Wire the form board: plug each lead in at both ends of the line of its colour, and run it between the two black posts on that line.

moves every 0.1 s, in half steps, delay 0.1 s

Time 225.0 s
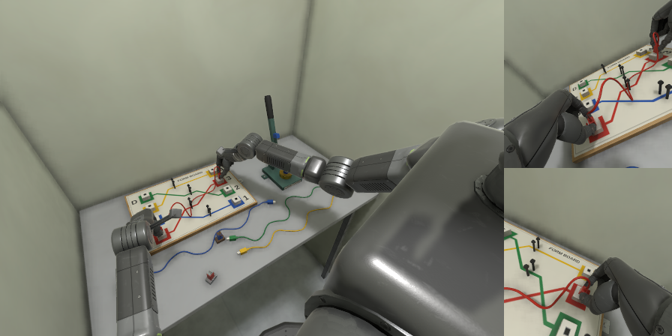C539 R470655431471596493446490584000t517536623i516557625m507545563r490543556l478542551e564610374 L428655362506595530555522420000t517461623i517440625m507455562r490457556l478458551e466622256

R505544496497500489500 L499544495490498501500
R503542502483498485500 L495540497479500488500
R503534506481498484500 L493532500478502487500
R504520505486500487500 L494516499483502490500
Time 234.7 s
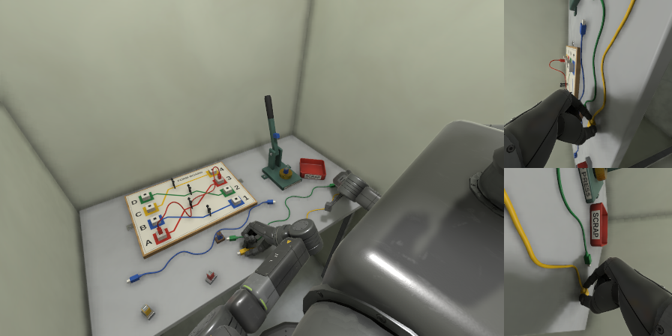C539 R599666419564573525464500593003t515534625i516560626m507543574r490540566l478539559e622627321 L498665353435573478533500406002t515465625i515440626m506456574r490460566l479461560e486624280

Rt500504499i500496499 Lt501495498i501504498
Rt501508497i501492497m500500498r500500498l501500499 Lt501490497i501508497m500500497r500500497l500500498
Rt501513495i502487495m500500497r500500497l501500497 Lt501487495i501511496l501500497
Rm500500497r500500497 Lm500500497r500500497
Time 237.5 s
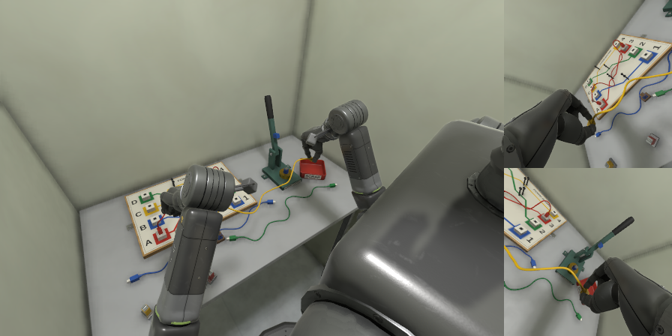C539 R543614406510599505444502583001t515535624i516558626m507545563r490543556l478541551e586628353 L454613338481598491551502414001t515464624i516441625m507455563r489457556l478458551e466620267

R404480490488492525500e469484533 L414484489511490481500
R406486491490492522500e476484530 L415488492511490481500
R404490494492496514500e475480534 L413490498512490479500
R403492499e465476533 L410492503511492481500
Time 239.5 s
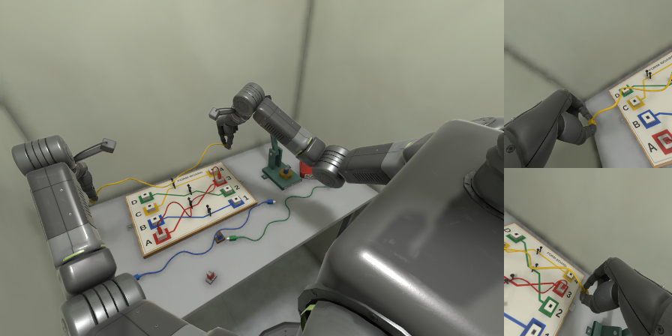C539 R479614424497600498440500580001t515535624i516558625m507545563r490543556l478542551e559603379 L394614361502600502560500420001t516464624i516441625m507455563r489457556l478458551e448597282

L503498499
R501496498 Lt501488496
L505496499
hold
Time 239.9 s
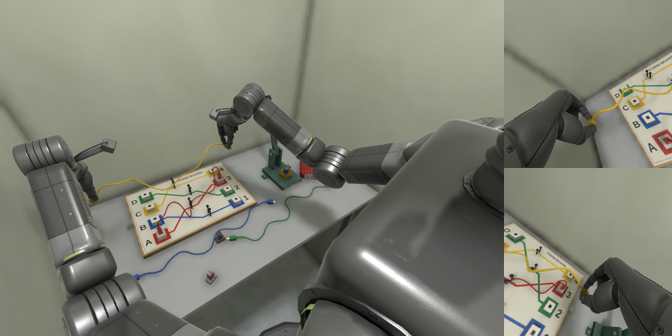C539 R478614424497600498441500580001t515535624i516558625m507545563r490543556l478542551e559603379 L395614361502600502560500420001t516464624i516441625m507455563r489457556l478458551e448597282

L503498499501500498500
hold
hold
hold
B506499497
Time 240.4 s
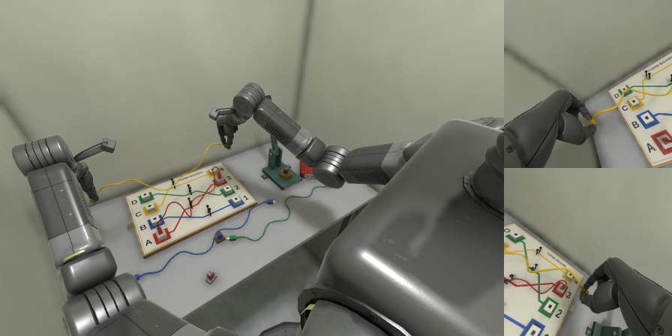C539 R478614424497600498441500580001t515535624i516558625m507545563r490543556l478542551e559603379 L395614361503600502560500420001t516464624i516441625m507455563r489457556l478458551e448597282

B518497492
B532495486
B539494483
B539494483
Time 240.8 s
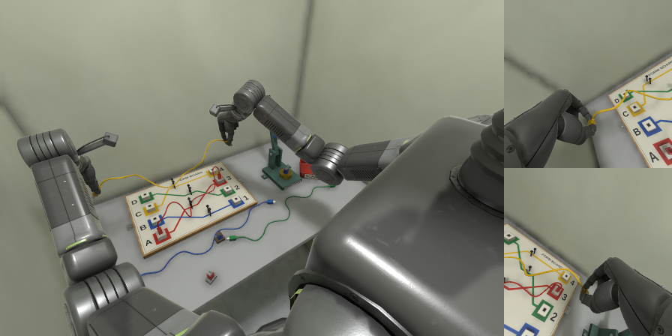C539 R478613433497600499443499582001t515535624i516558625m507545563r490543556l478542551e556603389 L392613373503600503557500418001t516464624i516441625m507455563r489457556l478458551e442597296

B532495486
B520497491
hold
hold
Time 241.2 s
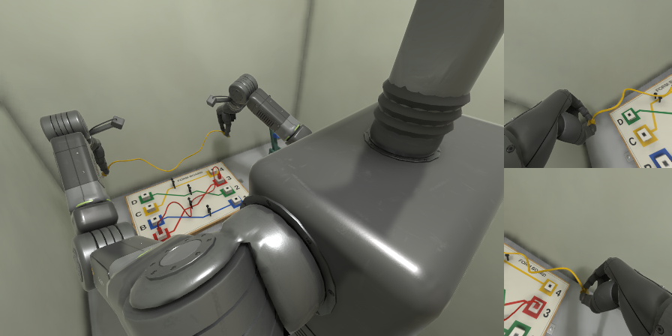C539 R476615448497600498446500584001t515535624i516558625m507545563r490543556l478542551e554603397 L388615391504600501554499416001t516464624i516441625m507455563r489457556l478458551e437598307

hold
hold
hold
hold
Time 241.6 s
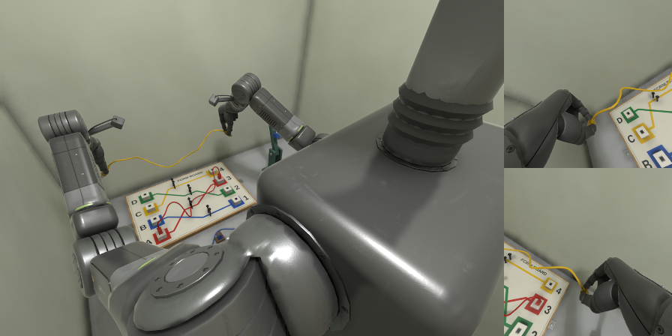C539 R477614445497600499446499584001t515535624i516558625m507545563r490543556l478542551e554603396 L389614388503600502554500416001t516464624i516441625m507455563r489457556l478458551e437597307

hold
hold
hold
hold
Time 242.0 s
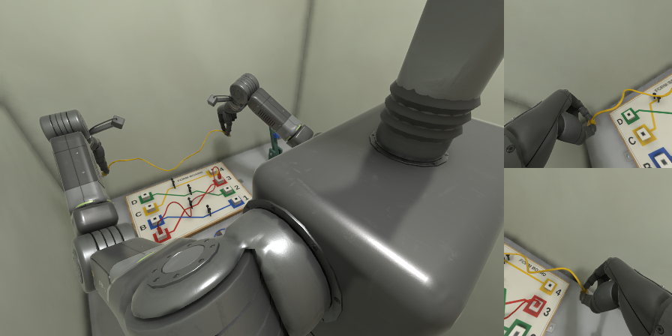C539 R476614446497600499446500584001t515535624i516558625m507545563r490543556l478542551e554603396 L389614389503600502554500416001t516464624i516441625m507455563r489457556l478458551e437597307

hold
hold
hold
hold
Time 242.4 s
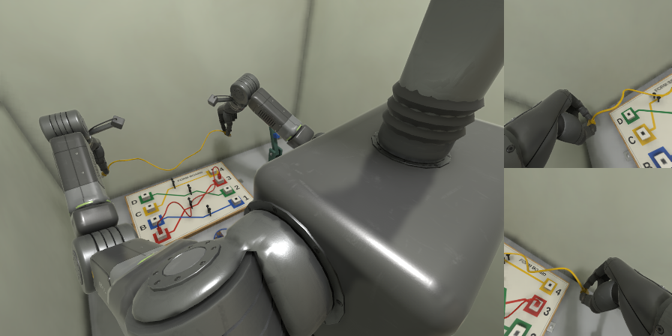C539 R476614446497600499446500584001t515535624i516558625m507545563r490543556l478542551e554603396 L389614389503600502554500416001t516464624i516441625m507455563r489457556l478458551e437597307

R498502508 L500500509
R495508520 L495508520
R494518526 L494520526
R495530524 L495528524
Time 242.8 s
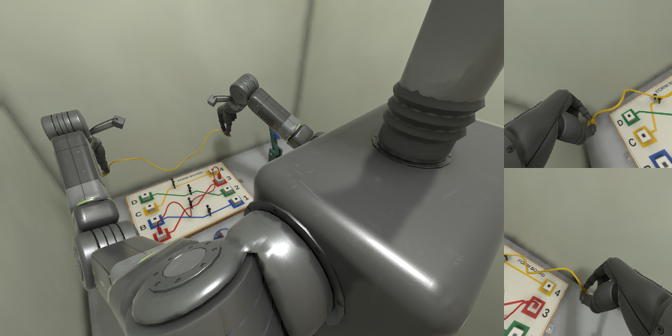C539 R475616450497600499446500584001t515535624i516558625m507545563r490543556l478542551e553602397 L387616393504600502554500416001t516464624i516441625m507455563r489457556l478458551e437595309

R494538521 L496536522
R496540518 L496538518
R497536514 L497536514
R497532510 L498532513
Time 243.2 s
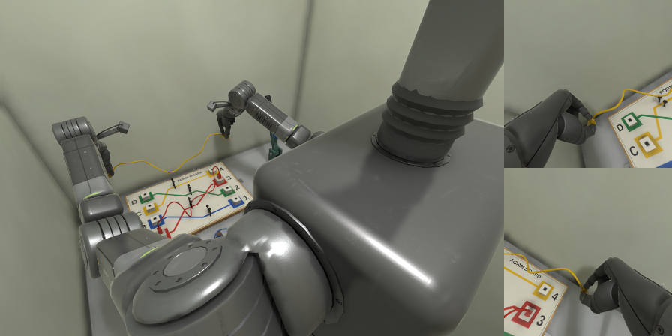C539 R474625454497600498446500584001t515535624i516558625m507545563r490543556l478542551e552602396 L386625397504600502554499416001t516464624i516441625m507455563r489457556l478458551e439594312

R498526508 L498526508
R499518506 L498518504
R501508503 L500508500
L503500499
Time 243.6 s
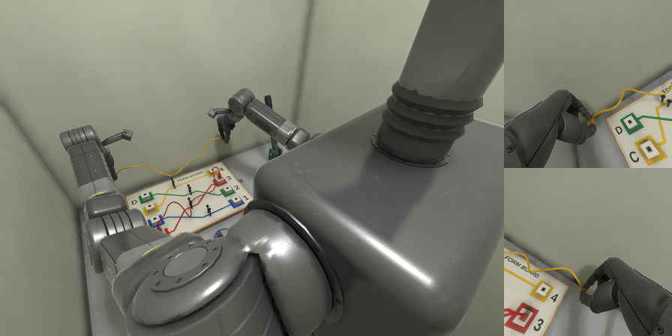C539 R473630456497600498446500584001t515535624i516558625m507545563r490543556l478542551e552603395 L386630399503600502554500416001t516464624i516441625m507455563r489457556l478458551e439594313

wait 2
R501498498
hold
Lt501489496
R504496497
hold
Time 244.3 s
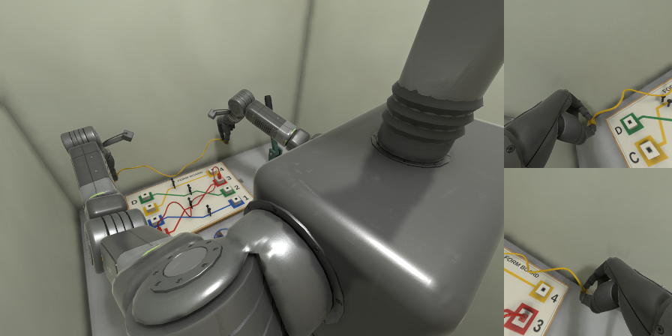C539 R473630456497600499446500584001t515535624i516558625m507545563r490543556l478542551e552603395 L386630399503600502554500416001t516464624i516441625m507455563r489457556l478458551e439594313

hold
hold
R501502498 L501502498
R502508496 L502508496
R502514496 L504514497
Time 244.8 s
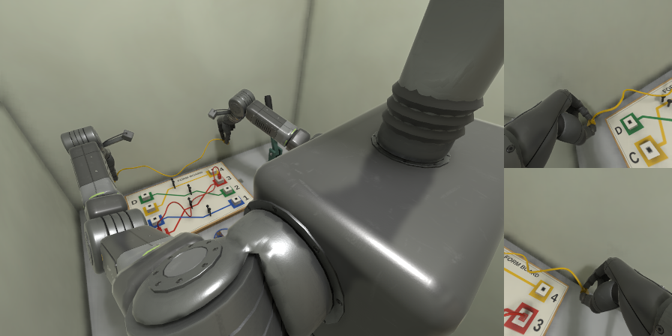C539 R474630456497600499446500584001t515535624i516558625m507545563r490543556l478542551e553604395 L386630399503600502554500416001t516464624i516441625m507455563r489457556l478458551e440594313

R504518497 L502518496
R504524497 L501522498
R501530498 L501528498
R499534497 L503532499
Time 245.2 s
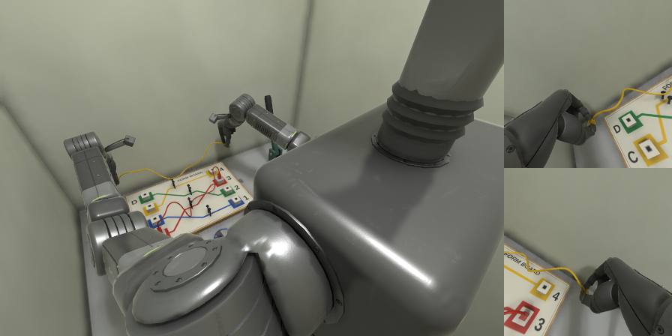C539 R474635456497600499446500584001t515535624i516558625m507545563r490543556l478542551e553605394 L386635399503600502554500416001t516464624i516441625m507455563r489457556l478458551e440595313

R497534496 L499534497
R493530492 L493530492
R486520488 L487522485
R487512489 L499512479
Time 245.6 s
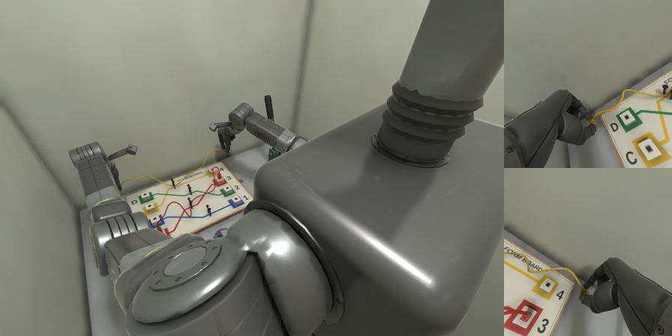C539 R472643455497600498446500584001t515535624i516558625m507545563r490543556l478542551e552607392 L385642398503600502554500416001t516464624i516441625m507455563r489457556l478458551e441596312

R493504492499500502500 L518504478501500498500
R497502492494500508500 L525500477506500492500
R499500493489502517500 L527500478513500484500
R496500494484502523500e518504504 L529502479518500478500
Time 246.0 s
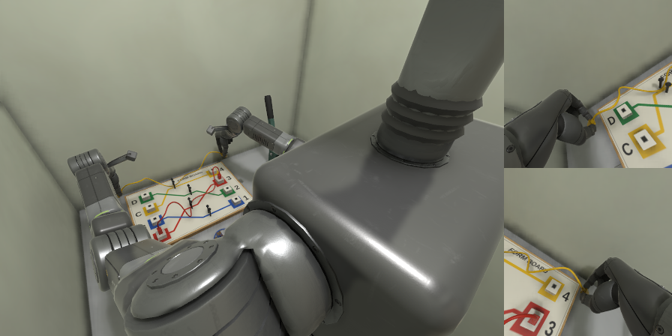C539 R470644453493600495446500584001t515535624i516558625m507545563r490543556l478542551e552608391 L388644393508600505554500416001t516464624i516441625m507455563r489457556l478458551e442603306

R495502493480502526500e523500512 L532504480519500476500
R493504492480502526500e518502504 L533504483520500474500
R492506489480502526500 L533504488521500472500
R490504488481500529500 L532504489521500472500e506520474
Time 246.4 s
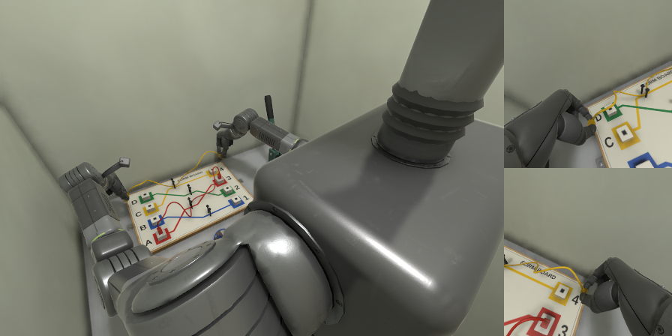C539 R468645451472594480447502585001t515535624i516558625m507545563r490543556l478542551e556609391 L396645390528594521555503416001t516464624i516441625m507455563r489457556l478458551e445610300

R489504490481502529500 L531506491521500472500e503516472
R489506490479502528500 L528506494521500472500e505514480
R489504490480502526500 L528506498520500474500e512512490
R491506491483502525500 L525508499519498476500
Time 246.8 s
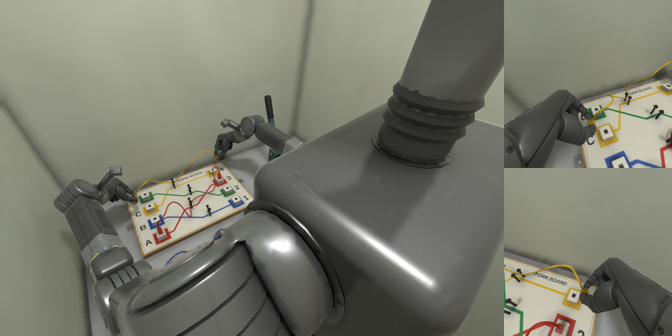C539 R464646448455584469448504585001t515535624i516558625m507545563r490543556l478542551e557611389 L402646390544583533555504417001t516464624i516441625m507455563r489457556l478458551e446613295

R493506492485502521500 L521504504517500479500
R493508492487502518500 L517506502513500482500e500502496
R494504495490500515500 L513504502512500486500e495500493
R494504495495500511500 L509506500507500490500
